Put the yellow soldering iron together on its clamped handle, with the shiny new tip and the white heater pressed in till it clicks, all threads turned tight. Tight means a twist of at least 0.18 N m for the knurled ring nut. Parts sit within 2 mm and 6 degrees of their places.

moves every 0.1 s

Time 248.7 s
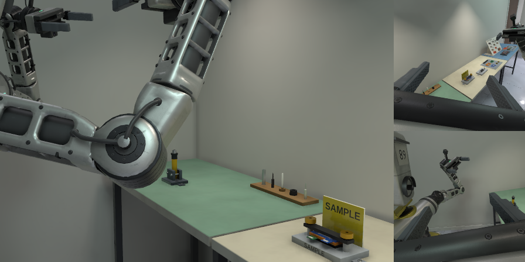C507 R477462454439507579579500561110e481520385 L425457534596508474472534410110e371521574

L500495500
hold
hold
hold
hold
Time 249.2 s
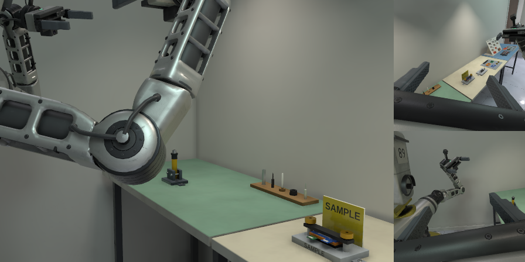C507 R477462454439507579579500561110e481518385 L425457534596508474472535410110e372520573

hold
B502500504
B505500511
B509500521
B513500530
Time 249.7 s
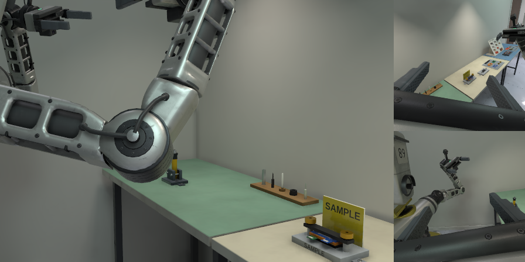C507 R478462458436507577577500564110e485518388 L424456536597508477475535409110e370520574

R500500501 B517501538
L500500500 B521501546
B524501554
L500500501 B527501560
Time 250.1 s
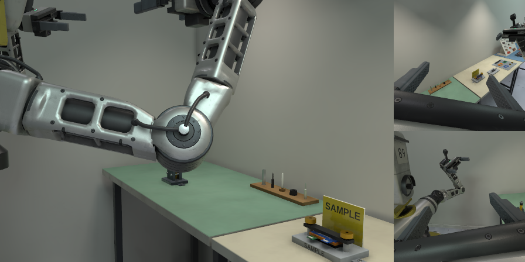C507 R483462471428507569570500572110e499518406 L420456543599508488486534407110e361520574

R500500501 B529502566
B531502571
L499500501 B533503576
B535503579
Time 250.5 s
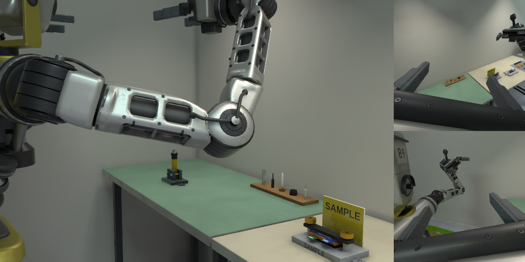C507 R487462500414507551551500586110e517518437 L409456555599508511507535406110e347520572

B536503582
L500500500 B537502583
B537502583
B536503582
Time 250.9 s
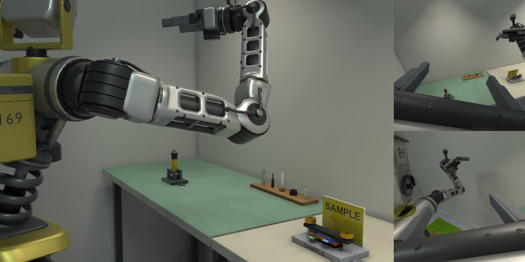C507 R485462531404507528528500596110e529518477 L396456565593508535530535411110e331520567

B535503581
B535503578
B533502575
B531502570
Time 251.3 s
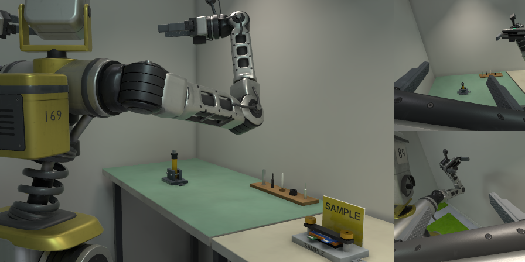C507 R475462559400507505505501600110e531518517 L381456572583508555550534420110e317520558

B528502565
B526502558
B523501551
L501500500 B519500544
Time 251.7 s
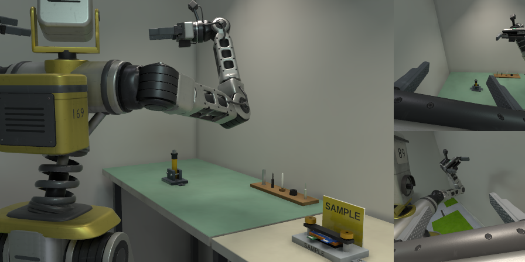C507 R464462579401507488488501599110e526518546 L369456574572508569563534430110e308520549

R501499499 B515500536
B512500528
L500500500 B509500519
B504500509
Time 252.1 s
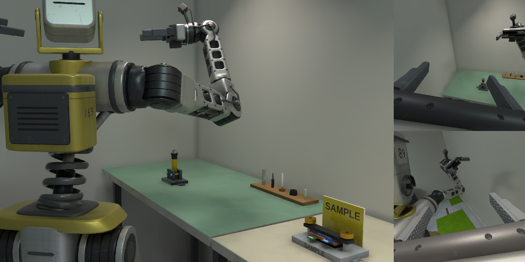C507 R457461587402507479479501598110e522518561 L363457574565508575569534436110e305520544

R501500499 L501500500
hold
hold
L500500501
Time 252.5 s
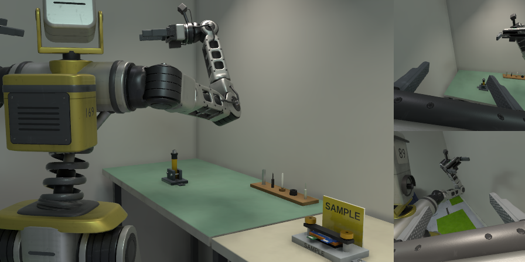C507 R457461587403507479479500598110e522518561 L363457574565508575569535437110e305520544

hold
R500500500
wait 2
R501501500
R508508500502501497500
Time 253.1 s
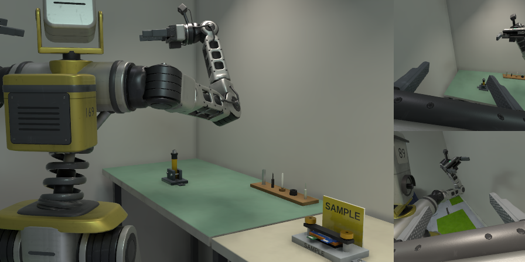C507 R457462587403507479479500598110e522518561 L363456574565508575569534437110e305520544

R516516501505501493500
R525526501508501489500
R533534502510502486500
R537538502512502484500
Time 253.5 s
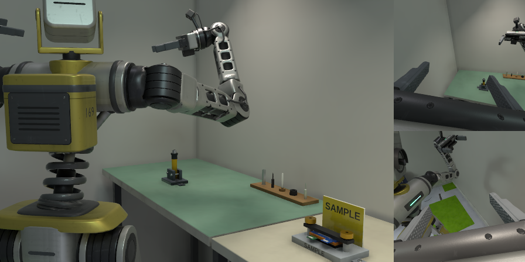C507 R469474588405526484481491598110e528518556 L363456574565508575569534437110e305520544

R539539502512501484500e526494477
R541540502511501484500e532488470
R543540502510501483490e533485464
R543541502511500483500e528484466
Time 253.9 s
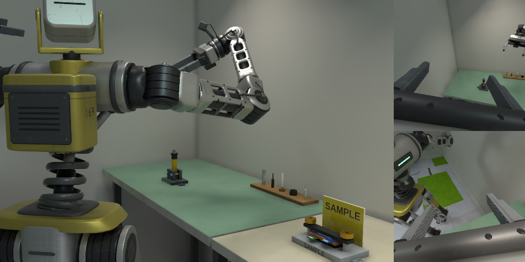C507 R487491589414550491478480596100e540515544 L363456574565508575569535437110e305520544

R543541502511499483490e523485468
R544541502510499483500e519487469
R545541502509498484490e514491474
R545541502509498484500e510496479
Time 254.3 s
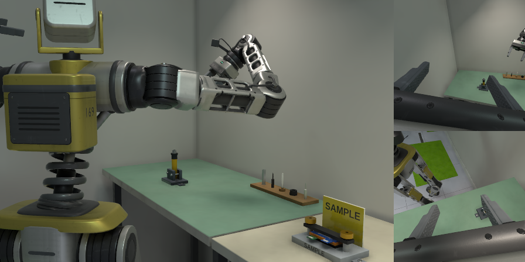C507 R506509590428569498471472591080e549509532 L363456574565508575569535437110e305520544

R544541503509498483490
R544540503509498482500
R544540502509497482490
R544540502508497482500
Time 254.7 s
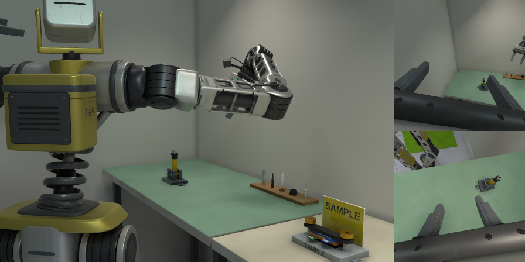C507 R525526591448585506460469586060e552510524 L363456574565508575569534437110e305520544

R544539502507497482491
R543537503507497482500
R542536503507496482490
R541535502507496482500
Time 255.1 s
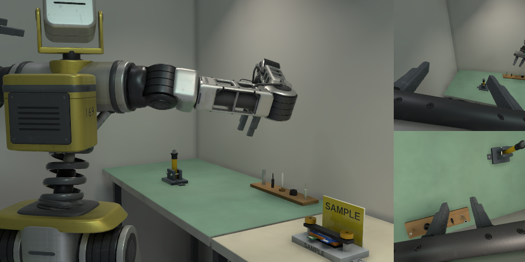C507 R543542593471595514447472580041e553511517 L363456574565508575569534437110e305520544

R540534502506496482490
R538532502505496481500
R536530502505496481494
R533527501505496481500
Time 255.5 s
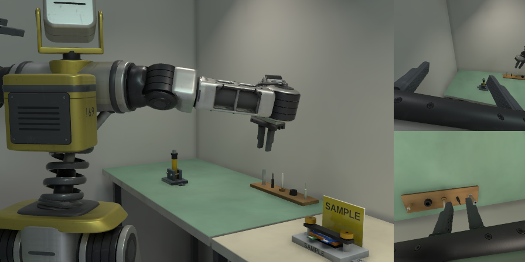C507 R559556594496598521436482575025e554511512 L363456574565508575569534437110e305520544

R531525501504497481500
R528523502503497482500
R524520502502496483500
R518515501502497486500
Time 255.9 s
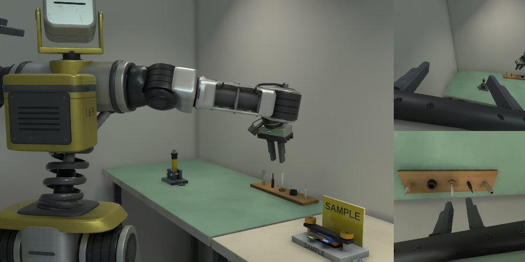C507 R570565595520595525429496570025e555512509 L363456574565508575569534437110e305520544

R512510500502498490500
R506505500501499494500
R502501500500500498500
hold
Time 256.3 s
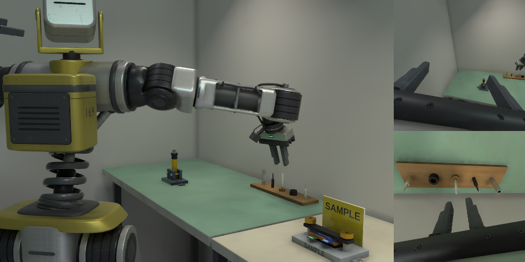C507 R573567595526593527428500570025e555512508 L363456574565508575569534437110e305520544

hold
R503511501
R505523501500501500500
R504531500
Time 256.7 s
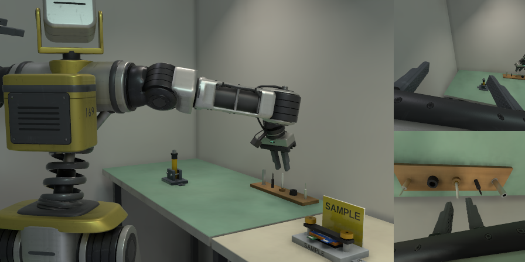C507 R574573595526593526429500570025e554513509 L363456574565508575569535437110e305520544

R501531500
R500526500
R500518500
R500508500
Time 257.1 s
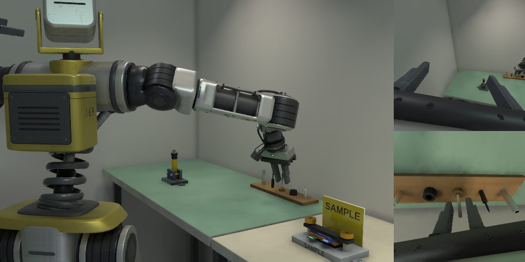C507 R574583595526593526429500570025e553517510 L363456574565508575569534437110e305520544

R500502500
hold
R500500500500500500475
hold
hold
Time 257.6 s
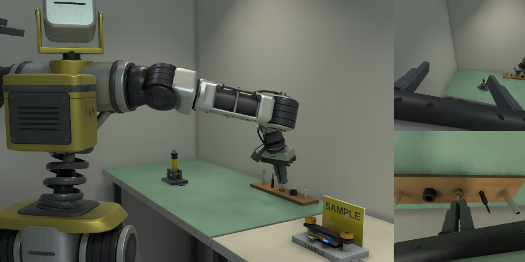C507 R574583595526593526429500570005e553517510 L363456574565508575569534437110e305520544

hold
hold
hold
R500491500
R500481500
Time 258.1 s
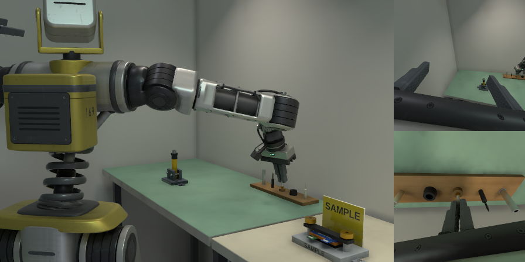C507 R574582595526593526429500570005e553517510 L363456574565508575569534437110e305520544

R499470501
R495465502
R485464507500497500500
R474468513500494500500
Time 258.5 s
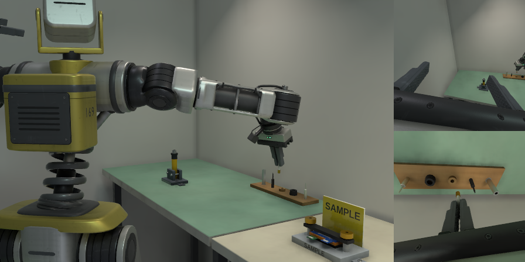C507 R570566597526593527427500568005e554513509 L363456574565508575569535437110e305520544

R463477519500491500500
R456485522500488500500
R453489523500488500500
R452489523500488500500
